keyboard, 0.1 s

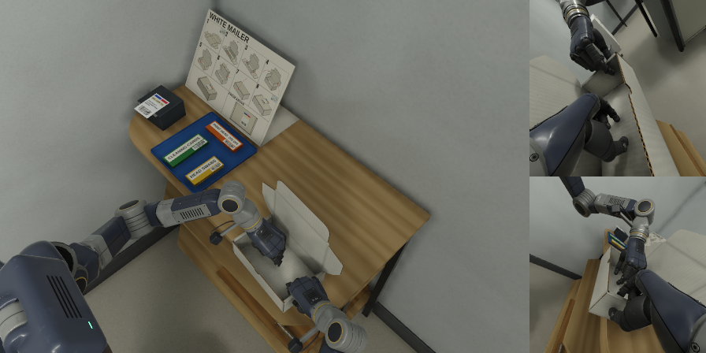R 75 1124 441, -16 95 28, -44 -33 83, 3, tips 16 36 123, 15 63 125, 7 45 66, -10 42 59, -21 41 53. L 13 1152 571, 10 99 10, -75 1 66, 17, tips 15 -25 123, 15 -71 124, 7 -43 73, -9 -40 65, -21 -39 59. Base. Camera 2019, 0 80 60, 100 0 0

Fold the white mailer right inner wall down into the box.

R> w1 k1 l1 x3 thumb 0 -11 4 index -1 11 4 little 1 -1 1 L> z6
